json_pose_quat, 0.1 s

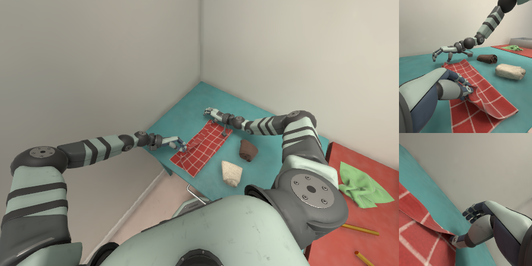R 587 -254 835, 50 32 -80, 67 45 59, 52, tips 12 7 105, 18 71 105, 3 71 105, -11 71 102. L 407 -39 876, -64 -41 -65, -50 87 -5, 0, tips 15 -42 104, 17 -54 105, 3 -43 107, -10 -43 102. Base. Head -20 58. Camera 120 -25 1490, 50 -18 -85, -34 -94 0
{"right": {"position": [0.587, -0.254, 0.835], "rotation": [0.153, 0.449, 0.837, 0.272], "gripper": 0.052, "thumb": [0.012, 0.007, 0.105], "index": [0.018, 0.071, 0.105], "middle": [0.003, 0.071, 0.105], "ring": [-0.011, 0.071, 0.102]}, "left": {"position": [0.407, -0.039, 0.876], "rotation": [0.400, 0.225, -0.879, 0.130], "gripper": 0.000, "thumb": [0.015, -0.042, 0.104], "index": [0.017, -0.054, 0.105], "middle": [0.003, -0.043, 0.107], "ring": [-0.010, -0.043, 0.102]}, "base": [0.000, 0.000, 0.000], "head": [-0.349, 1.012]}

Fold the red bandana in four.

{"right": {"position": [0.585, -0.255, 0.833], "gripper": 0.044, "thumb": [0.012, 0.010, 0.105], "index": [0.018, 0.066, 0.105], "middle": [0.003, 0.066, 0.105], "ring": [-0.011, 0.066, 0.102]}, "left": {"thumb": [0.014, -0.055, 0.097], "index": [0.018, -0.047, 0.103], "middle": [0.004, -0.034, 0.103]}, "head": [-0.350, 1.012]}
